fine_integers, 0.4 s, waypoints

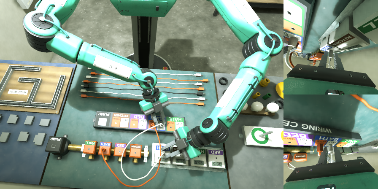R 652 112 61, 59 33 -74, -50 87 0, 22. L 772 139 64, 31 -68 -67, 91 41 0, 22. Base. Camera 858 50 747, -44 -3 -90, -7 100 0
65187,11205,6066,-6190,23304,2387,2183,77207,13868,6433,12837,19943,-5812,2183,0,0,0

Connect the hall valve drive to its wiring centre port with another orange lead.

60821,6068,14829,-8508,24617,802,2183,73397,18456,13059,14747,21345,-4015,2183,7,-3,1
